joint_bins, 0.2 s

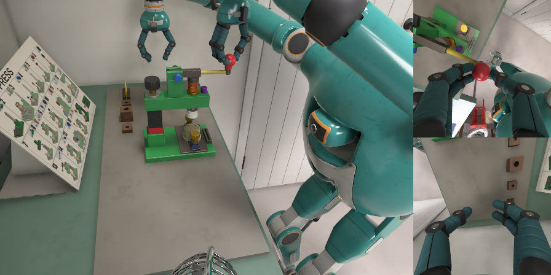R joints 60 99 -17 88 99 -108 27, 448 -510 204, -1 0 -100, 97 -24 -1, 36, tips 0 -27 145, 12 26 146, -12 26 146. L joints 153 4 -75 57 124 -97 104, 316 -242 293, -2 -1 -100, -97 -24 2, 25, tips 0 21 145, 12 -21 146, -12 -21 146. Torso joints 399. Base. Camera 674 430 599, -33 -72 -61, -92 38 5

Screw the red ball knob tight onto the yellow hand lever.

128 128 128 128 128 128 128 73 128 128 128 128 128 128 128 128 128 121 126 139 128 117 122 45 20 128 128 128 128 129 128 128 128 128 128 128 128 128
